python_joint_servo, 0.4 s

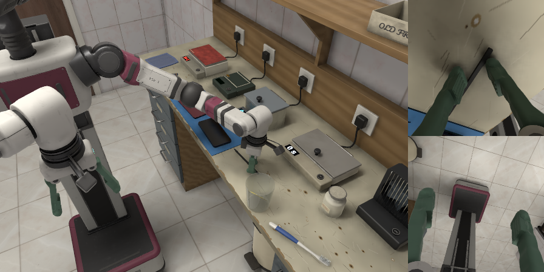R joints 103 -1 20 -157 115 -152, 524 52 326, 0 0 -100, 0 -100 0, 100. L joints 17 54 70 53 -96 36, 380 554 16, -3 -3 -100, 73 -68 0, 28. Torso joints 740. Camera 974 120 808, -68 30 -67, 44 89 -5
right.servo_j([1.797, -0.009, 0.346, -2.749, 2.008, -2.647])
right.gripper.move(0.100)
left.servo_j([0.299, 0.936, 1.223, 0.920, -1.679, 0.636])
left.gripper.move(0.028)
torso.move(0.740)

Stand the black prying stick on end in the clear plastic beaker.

right.servo_j([1.803, -0.008, 0.331, -2.749, 2.000, -2.650])
left.servo_j([0.271, 0.902, 1.343, 0.929, -1.702, 1.206])
